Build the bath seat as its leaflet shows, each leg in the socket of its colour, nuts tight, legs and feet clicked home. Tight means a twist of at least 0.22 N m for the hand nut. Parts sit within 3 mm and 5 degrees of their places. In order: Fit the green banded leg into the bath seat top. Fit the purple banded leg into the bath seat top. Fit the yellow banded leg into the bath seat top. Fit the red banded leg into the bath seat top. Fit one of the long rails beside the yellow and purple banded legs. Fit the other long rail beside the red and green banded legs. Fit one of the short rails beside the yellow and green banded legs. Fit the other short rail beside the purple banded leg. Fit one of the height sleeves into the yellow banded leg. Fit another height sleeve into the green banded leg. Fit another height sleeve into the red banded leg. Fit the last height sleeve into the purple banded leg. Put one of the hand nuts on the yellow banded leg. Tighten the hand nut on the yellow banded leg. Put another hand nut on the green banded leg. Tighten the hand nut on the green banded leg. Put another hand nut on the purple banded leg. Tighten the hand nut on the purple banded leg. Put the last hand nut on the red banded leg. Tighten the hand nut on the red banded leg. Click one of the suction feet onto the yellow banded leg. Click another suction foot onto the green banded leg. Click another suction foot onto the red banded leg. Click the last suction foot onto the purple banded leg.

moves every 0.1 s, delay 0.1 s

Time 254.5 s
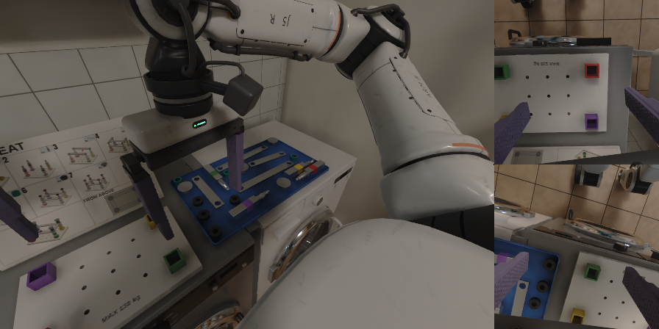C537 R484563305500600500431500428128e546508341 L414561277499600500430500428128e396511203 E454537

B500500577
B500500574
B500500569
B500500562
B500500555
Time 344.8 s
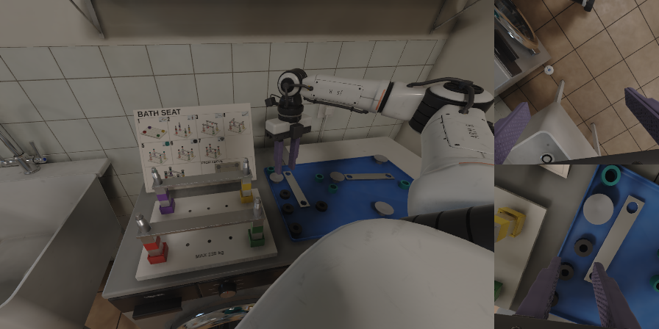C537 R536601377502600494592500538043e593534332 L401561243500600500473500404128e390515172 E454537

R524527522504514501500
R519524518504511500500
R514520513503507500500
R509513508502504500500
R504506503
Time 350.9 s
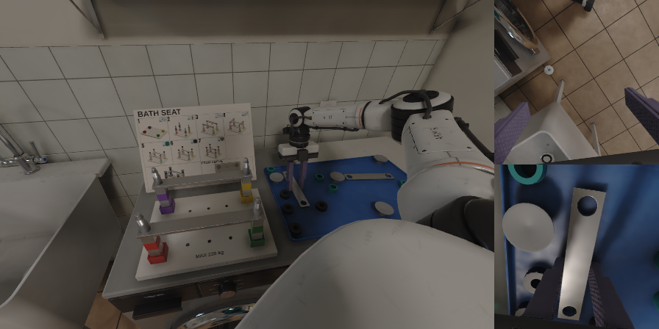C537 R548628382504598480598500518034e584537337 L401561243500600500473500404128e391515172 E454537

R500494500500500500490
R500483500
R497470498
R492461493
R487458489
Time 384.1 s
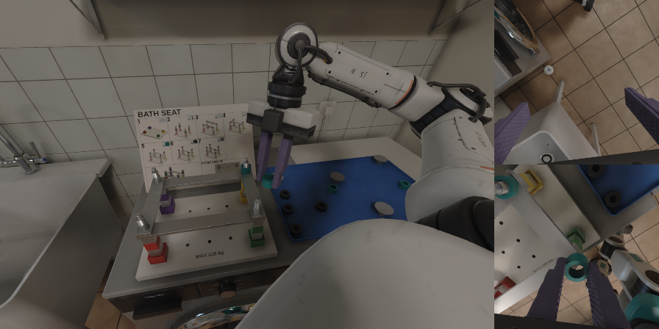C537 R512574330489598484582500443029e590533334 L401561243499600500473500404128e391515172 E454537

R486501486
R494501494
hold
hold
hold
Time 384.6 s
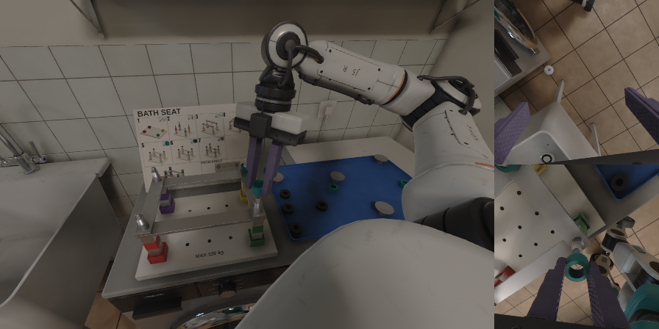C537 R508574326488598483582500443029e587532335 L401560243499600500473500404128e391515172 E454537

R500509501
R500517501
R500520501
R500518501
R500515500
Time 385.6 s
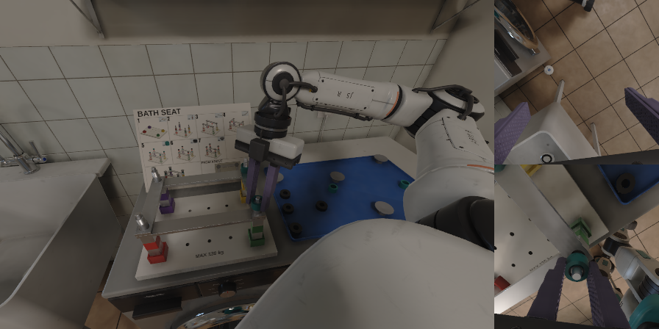C537 R508588327488598483582500443029e590535334 L401561243499600500473500404128e391515172 E454537

R500510501
R500506501
hold
R500501501
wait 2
R500500501500500500511
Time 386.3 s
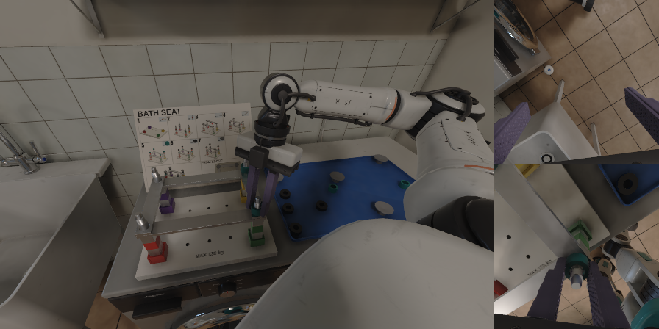C537 R508591326488598483582500443029e590536334 L401561243500600500473500404128e391515172 E454537

hold
hold
hold
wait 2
R500497500
R500487500
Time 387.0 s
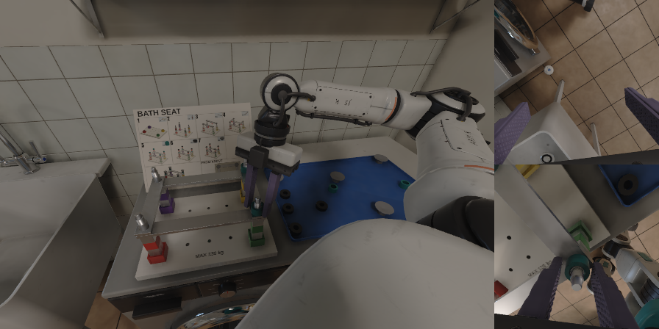C537 R508591327488598483582500443040e590535333 L401561243499600500473500404128e391515172 E454537

R501475500
R507467504
R515466510
R527479520501500499500
R538495528502500499500
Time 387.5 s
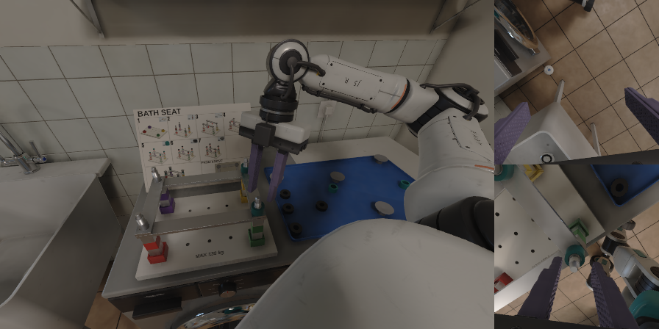C537 R513576330488598483582500443040e593535332 L401561243500600500473500404128e391515172 E454537

R544506532502500498500
R545511532503500497500
R543513531503500497500
R543515531503500497500
R543518531504501497500e516510482 Le500499500
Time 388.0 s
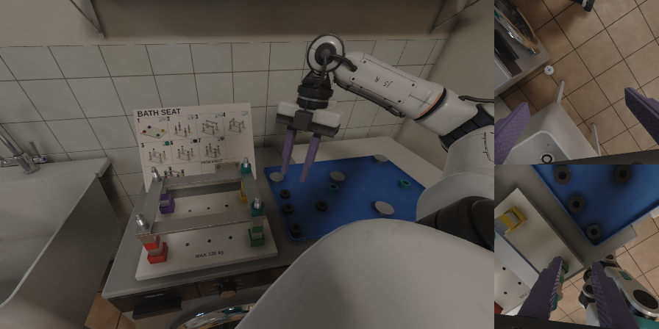C537 R536580347491599487582500443040e605540321 L401561243500600500473500404128e391515172 E454537

R542520531504501497500e513511484
R541521531504500497500
R541523530504500497500
R540525529504500497500
R539527529504500497500
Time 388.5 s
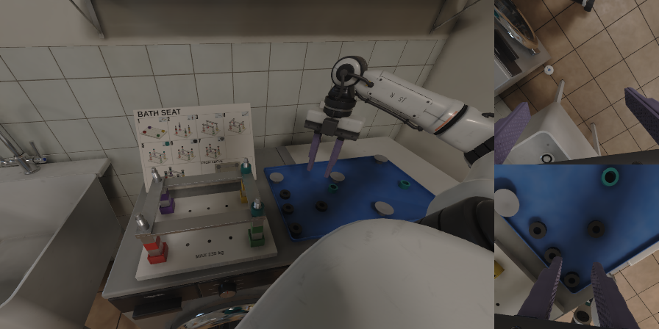C537 R559592363495600493582500442040e611543313 L401561243500600500473500404128e391515172 E454537

R538529529504501498500
R536531527504501498500
R531531523504500498500e501503498
R525530519503500498500
R518525514
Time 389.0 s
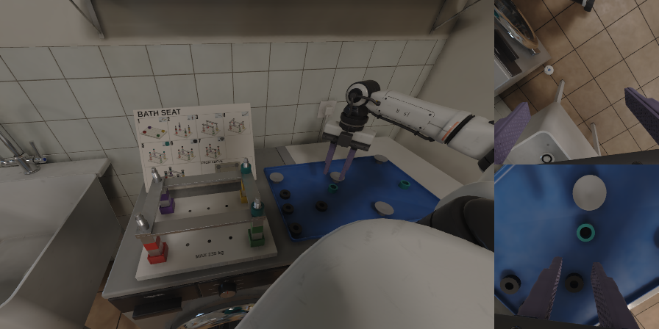C537 R578608377499600498581500442040e612544311 L401561243500600500473500404128e391515172 E454537

R512519510502500499500
R506510505
R502503502
hold
hold
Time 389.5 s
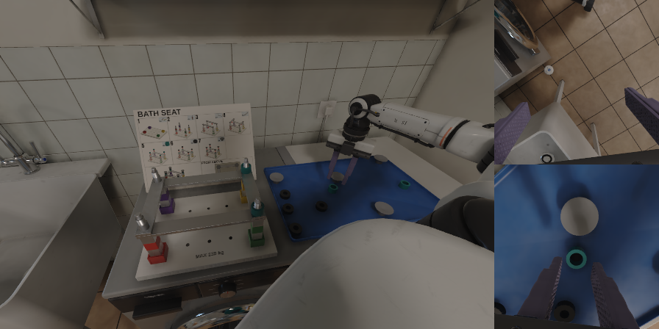C537 R582615380500600500581500442040e612544311 L401561243500600500473500404128e391515172 E454537

hold
R499511500
R499522500
R500524500
R500520500
R500514500500500500500
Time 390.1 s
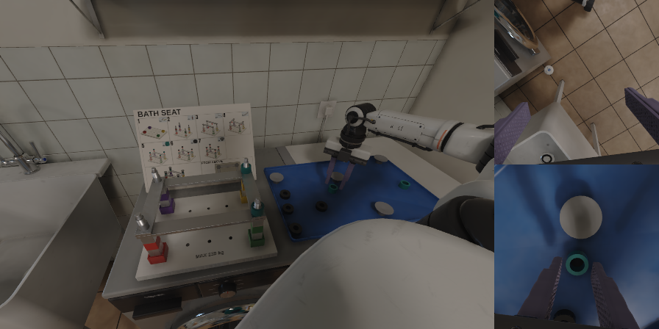C537 R582623380500600500581500442040e612543312 L401561243499600500473500404128e391515172 E454537

R500510500
R500507500
R500504500
hold
hold
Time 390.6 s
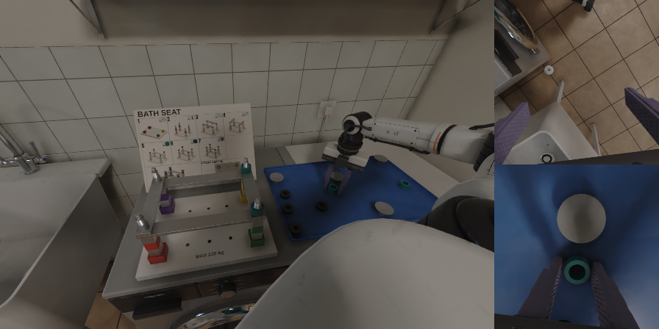C537 R582628380500600500581500442040e611543313 L401561243499600500473500404128e391515172 E454537

hold
R500500501500500500460
hold
hold
hold
hold
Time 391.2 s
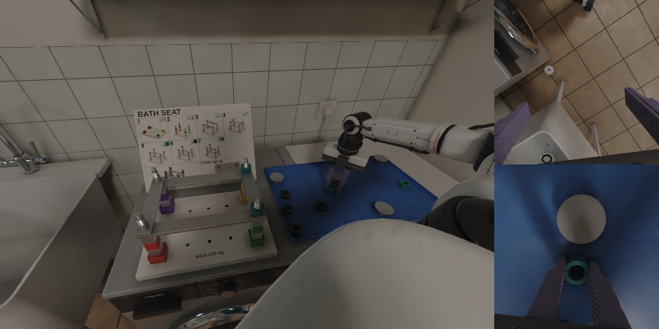C537 R582628381500600500581500442029e611543313 L401561243499600500473500404128e391515172 E454537

hold
R500493500
R500481500e503504495
R493472496
R481468490
R471468486
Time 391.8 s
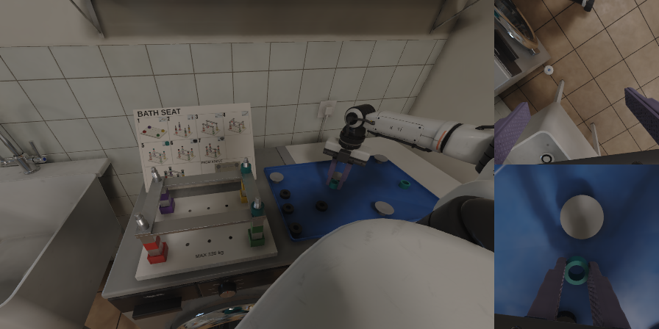C537 R580618379500600500581501442029e612543311 L401561243499600500473500404128e391515172 E454537

R464470483
R459473481
R458476480
R457478479
R456480479
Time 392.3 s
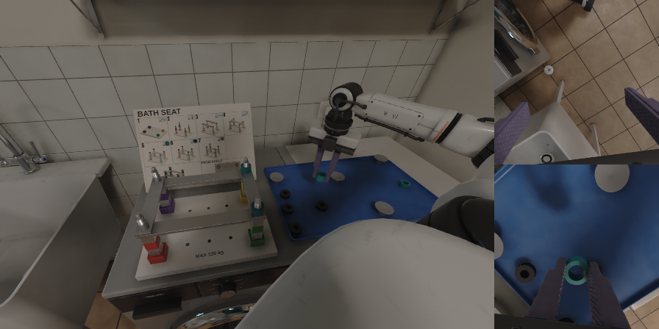C537 R559603370500600501581500442029e610542315 L401561243499600500473500404128e391515172 E454537

R456481479
R456482479499499500500
R455483479
R455484479
R455485479
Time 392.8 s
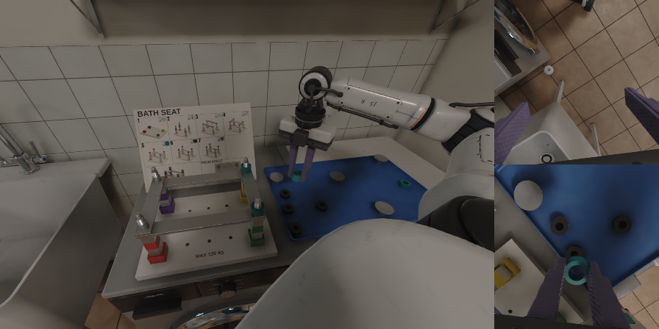C537 R535593358501600500582500442029e599538327 L401561243499600500473500404128e391515172 E454537

R455485478e471489521
R454486478e468484521
R453487479e464484521
R454487479e462485519
R454488478
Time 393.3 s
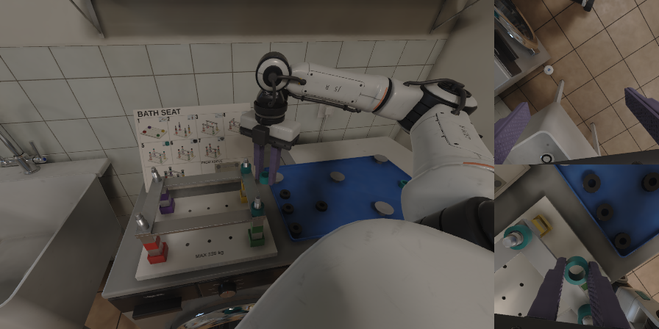C537 R509585346501600500582499442029e580530339 L401561243499600500473500404128e391515172 E454537

R454489478
R454490478499499501500
R453490478
R453490479
R453491478
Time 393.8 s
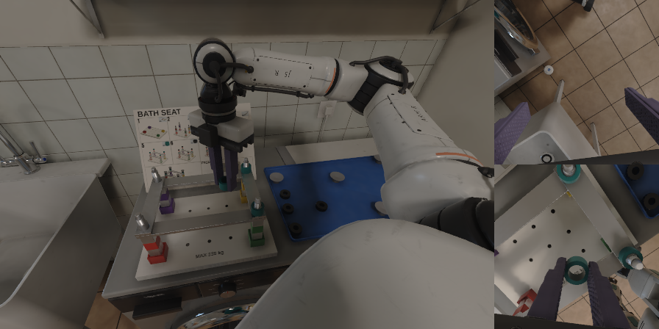C537 R484579334500600499582499443029e554523344 L401561243499600500473500404128e391515172 E454537

R453492478e453485497
R453494478
R454494478
R457495480
R461497482
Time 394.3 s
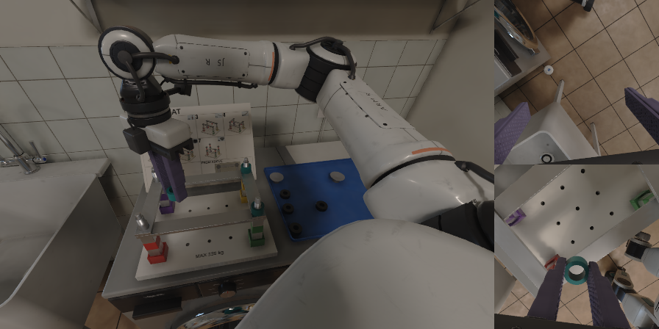C537 R459575322501600499582499443029e528517340 L401561243499600500473500404128e391515172 E454537

R467500485
R475501488
R484501493
R493500497
hold
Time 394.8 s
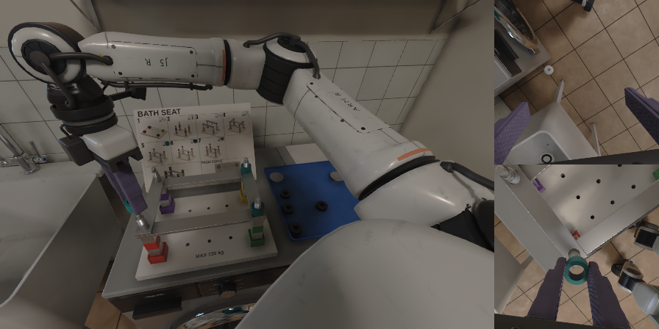C537 R445575315500600499582500443029e516517336 L401561243499600500473500404128e391515172 E454537

hold
hold
R500509501
R500518501
R501521501
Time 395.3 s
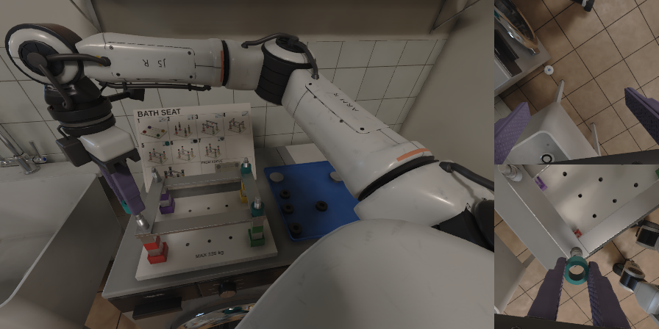C537 R444578316500600499582500443029e517518337 L401561243499600500473500404128e391515172 E454537

R500518501
R500515500
R500513500501500500500
R500511500
R500509500
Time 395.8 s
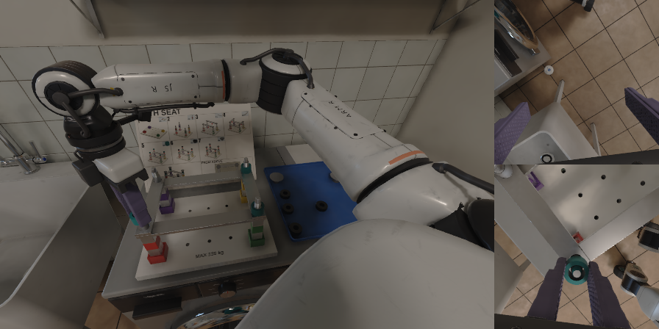C537 R445587316500600500582500443029e517522338 L401561243500600500473500404128e391515172 E454537

R500510500
R500512501
R500510501
R500506501
hold
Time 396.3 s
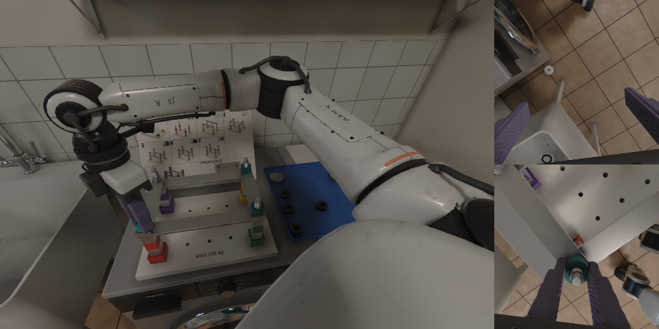C537 R445592316500600500582500443029e516524338 L401561243499600500473500404128e391515172 E454537

hold
hold
R500500501500500500511
hold
hold
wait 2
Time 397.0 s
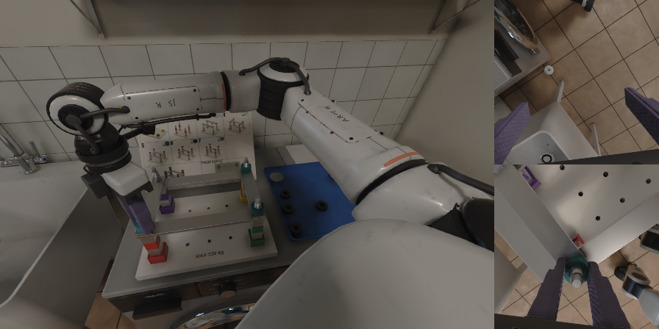C537 R445592316500600500582500443040e517524338 L401561243499600500473500404128e391515172 E454537

hold
R500493499
R500480499
R504469503
R510465508
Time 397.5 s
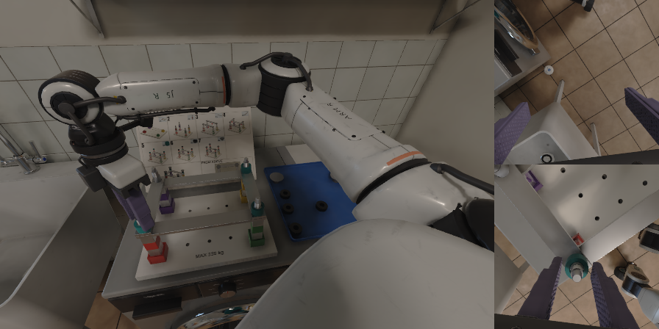C537 R446582317500600500582500443040e517521338 L401561243500600500473500404128e391515172 E454537

R520471517499500501500
R532484527499499502500
R539494535499499502500
R540498538499499502500
R539499538500499503500
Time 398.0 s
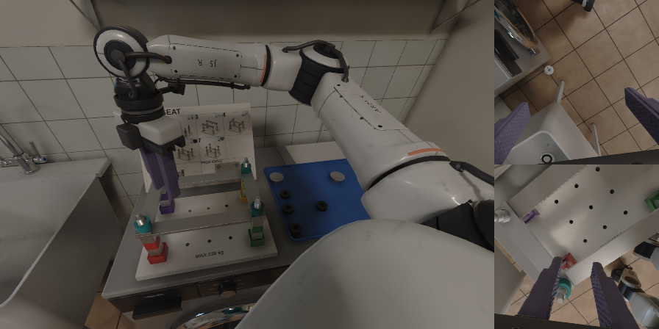C537 R462576331496600498583502444040e538521343 L401561243500600500473500404128e391515172 E454537

R539500537500499503500
R539501537499499502500e543508501
R539502538500499501500e541507498
R540502537500499502500e539508496
R541503536500499502500e537509494
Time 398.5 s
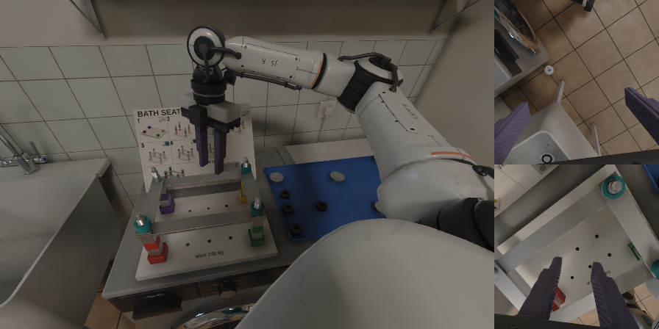C537 R484576352491600497584507446040e563526344 L401561243500600500473500404128e391515172 E454537

R542504535
R543504533501499501500
R544504531
R546504529501499501500
R548505527502499500500
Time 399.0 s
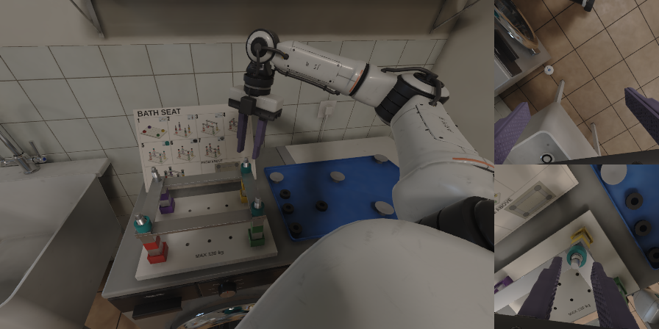C537 R508578370488599498585509448040e581531338 L401560243500600500473500404128e391515172 E454537

R549505525502499499500
R550505522502499499500
R551506519502499499500
R553507516502499499500
R553507515502499498500
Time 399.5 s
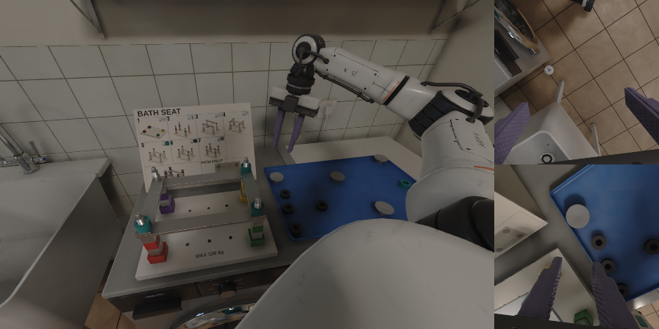C537 R536581381489599501586510450040e595536330 L401560243500600500473500404128e391515172 E454537

R553507513502499498500
R554508510503499498500
R555508508503499497500
R555508507503499497500
R554509505503499497500e515509482
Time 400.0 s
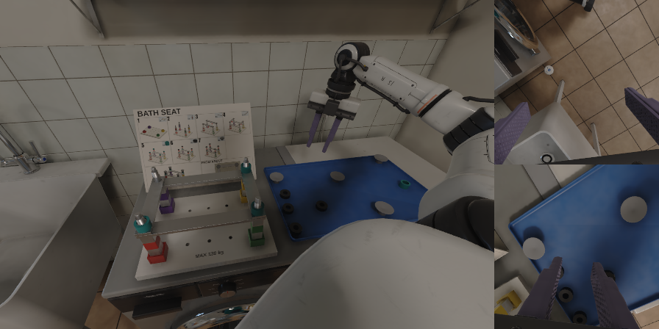C537 R565586387492600505587509452040e606540320 L401560243500600500473500404128e391515172 E454537

R554509504503499497500e513512483
R554509503503499497500e513508483
R555510502503500496500e512506483
R556511501502500496500
R554511501503499496500
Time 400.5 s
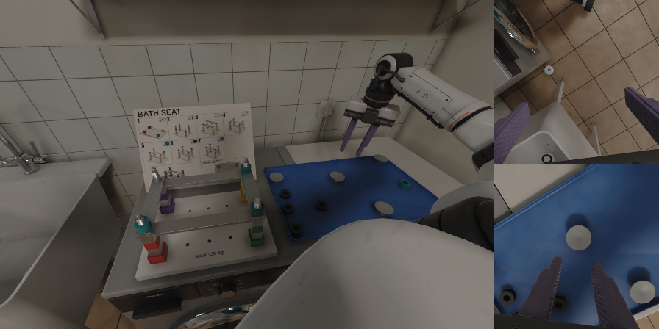C537 R596591388497600510588507454040e613545311 L401561243500600500473500404128e391515172 E454537

R554512500503499496500
R555513500503499496500
R554514500503500497500e505505491
R553516499503500496500
R552518499503499496500
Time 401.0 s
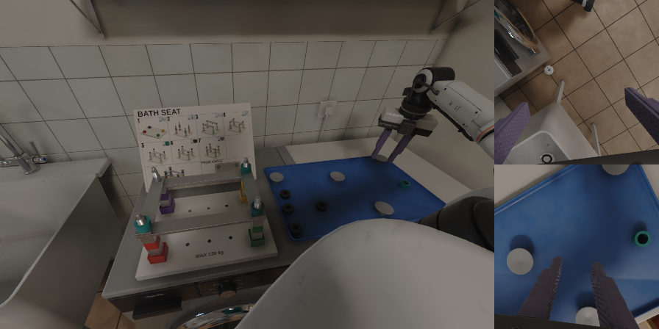C537 R628600388504599515590503456040e616546305 L401561243500600500473500404128e391515172 E454537

R552520499502499496500
R547522499502500497500
R540523500502500497500
R532521500502500497500
R523518500502500498500e497507503
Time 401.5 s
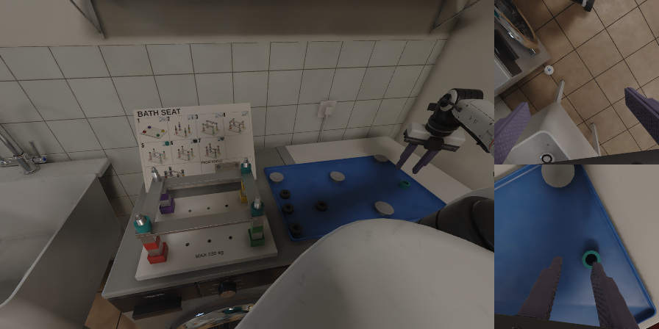C537 R649611387508598517590501456040e615547306 L401561243500600500473500404128e391515172 E454537

R513513500
R505506500501500499500
R501501501
hold
hold
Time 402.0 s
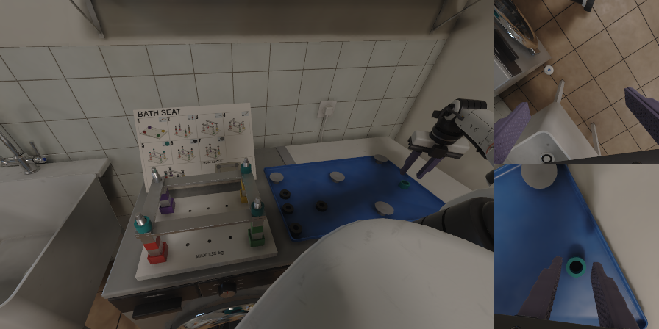C537 R653614387509598519590500457040e615548306 L401561243500600500473500404128e391515172 E454537

hold
R499511499
R500521498
R500523498
R500520499
R500515500
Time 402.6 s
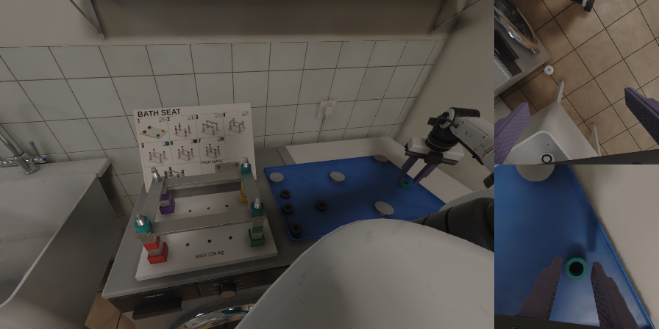C537 R653622386509598519590500456040e615551306 L401561243499600500473500404128e391515172 E454537

R500510500
R500506500
R500504500
R500502500
hold
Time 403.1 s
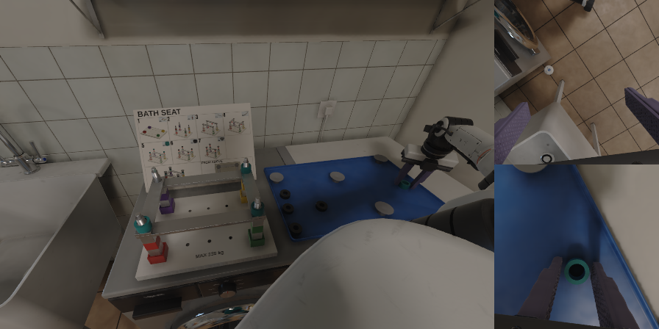C537 R653627387509598519590500456040e614552306 L401561243499600500473500404128e391515172 E454537

hold
R500500500500500500460
hold
hold
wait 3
R500493500
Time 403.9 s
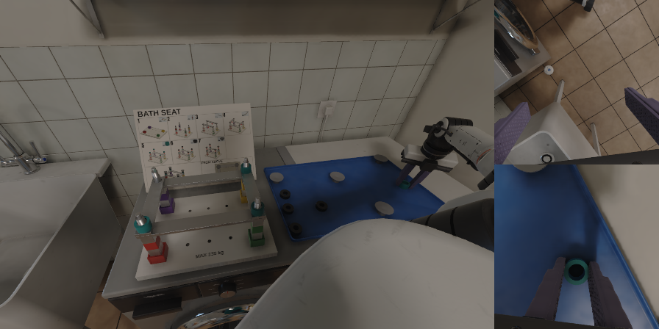C537 R653627387509598519590500456031e614552306 L401561243499600500473500404128e391515172 E454537

R500480500
R493469499499499500500e504493493
R482462497499497500500e507495487
R471461496500496500500
R462465494500495500500
